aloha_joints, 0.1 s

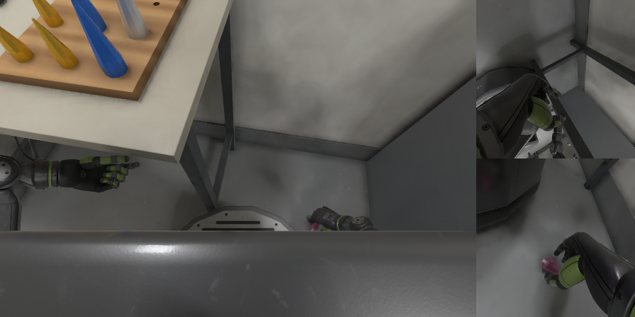R joints -10 26 -14 50 87 -34 -96, 219 -321 38, -12 -5 -99, 70 71 -12, 27, tips 15 18 125, 15 76 125, 6 44 74, -10 40 66, -22 39 60. L joints -23 32 30 114 95 -91 94, 304 268 477, 19 -98 5, -17 2 99, 22, tips 15 -21 124, 15 -73 125, 6 -44 74, -10 -41 66, -21 -39 60. Torso joints 7. Base. Head 0 64. Camera 80 0 955, 44 0 -90, 0 -100 0
[-0.404, 0.564, 0.516, 1.992, 1.660, -1.581, 1.647, 0.23, 0.015, -0.021, 0.124, 0.015, -0.073, 0.125, 0.006, -0.044, 0.074, -0.010, -0.041, 0.066, -0.021, -0.039, 0.060, -0.170, 0.451, -0.236, 0.879, 1.522, -0.602, -1.680, 0.29, 0.015, 0.018, 0.125, 0.015, 0.076, 0.125, 0.006, 0.044, 0.074, -0.010, 0.040, 0.066, -0.022, 0.039, 0.060, 0.007, 0.000, 0.000, 0.000, 0.000, 1.117]

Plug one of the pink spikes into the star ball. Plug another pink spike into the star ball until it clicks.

[-0.404, 0.564, 0.516, 1.992, 1.660, -1.581, 1.646, 0.23, 0.015, -0.021, 0.124, 0.015, -0.072, 0.125, 0.006, -0.044, 0.074, -0.010, -0.041, 0.066, -0.021, -0.039, 0.060, -0.108, 0.405, -0.207, 0.736, 1.574, -0.622, -1.825, 0.28, 0.015, 0.017, 0.125, 0.015, 0.076, 0.125, 0.006, 0.044, 0.074, -0.010, 0.040, 0.065, -0.021, 0.040, 0.060, 0.007, 0.000, 0.000, 0.000, 0.000, 1.117]
